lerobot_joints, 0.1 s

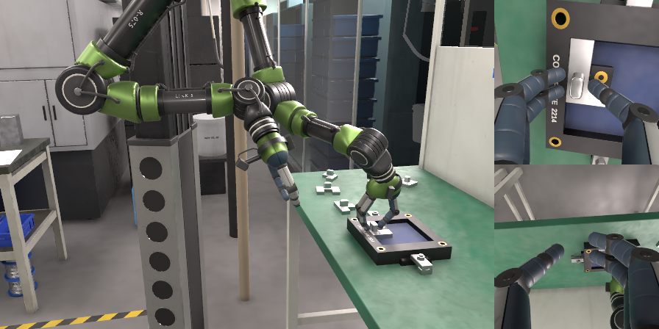R joints -14 -50 141 -41 -71 -80, 258 -243 211, 35 12 -93, -32 95 0, 28, tips 0 -23 146, 12 22 146, -12 22 146. L joints -40 14 68 -35 -72 -118, 469 -26 56, -14 13 -98, 95 30 -10, 26, tips 0 22 145, 12 -21 147, -12 -22 147. Torso joints 841. Base. Camera 310 -1100 549, -17 94 -29, 99 17 -2
{"right_j1.pos": -13.9, "right_j2.pos": -50.2, "right_j3.pos": 140.7, "right_j4.pos": -40.8, "right_j5.pos": -70.6, "right_j6.pos": -79.6, "right_grip.pos": 22, "right_thumb_x.pos": 0.0, "right_thumb_y.pos": -23.3, "right_thumb_z.pos": 145.7, "right_index_x.pos": 11.5, "right_index_y.pos": 21.8, "right_index_z.pos": 146.2, "right_middle_x.pos": -11.5, "right_middle_y.pos": 21.8, "right_middle_z.pos": 146.2, "left_j1.pos": -40.1, "left_j2.pos": 14.1, "left_j3.pos": 67.6, "left_j4.pos": -35.0, "left_j5.pos": -71.9, "left_j6.pos": -118.4, "left_grip.pos": 21, "left_thumb_x.pos": 0.0, "left_thumb_y.pos": 21.8, "left_thumb_z.pos": 145.4, "left_index_x.pos": 11.5, "left_index_y.pos": -21.3, "left_index_z.pos": 146.7, "left_middle_x.pos": -11.5, "left_middle_y.pos": -21.8, "left_middle_z.pos": 146.7, "t1.pos": 840.6, "forward.pos": 0.0, "left.pos": 0.0, "turn_left.pos": 0.0}

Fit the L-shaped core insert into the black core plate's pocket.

{"right_j1.pos": -13.9, "right_j2.pos": -50.2, "right_j3.pos": 140.8, "right_j4.pos": -40.8, "right_j5.pos": -70.7, "right_j6.pos": -79.6, "right_grip.pos": 23, "right_thumb_x.pos": 0.0, "right_thumb_y.pos": -23.6, "right_thumb_z.pos": 145.7, "right_index_x.pos": 11.5, "right_index_y.pos": 22.2, "right_index_z.pos": 146.3, "right_middle_x.pos": -11.5, "right_middle_y.pos": 22.2, "right_middle_z.pos": 146.3, "left_j1.pos": -40.0, "left_j2.pos": 13.7, "left_j3.pos": 69.7, "left_j4.pos": -34.6, "left_j5.pos": -73.3, "left_j6.pos": -119.4, "left_grip.pos": 23, "left_thumb_x.pos": 0.0, "left_thumb_y.pos": 24.2, "left_thumb_z.pos": 145.7, "left_index_x.pos": 11.5, "left_index_y.pos": -21.4, "left_index_z.pos": 146.8, "left_middle_x.pos": -11.5, "left_middle_y.pos": -21.4, "left_middle_z.pos": 146.8, "t1.pos": 840.5, "forward.pos": 0.2, "left.pos": 0.0, "turn_left.pos": 0.0}
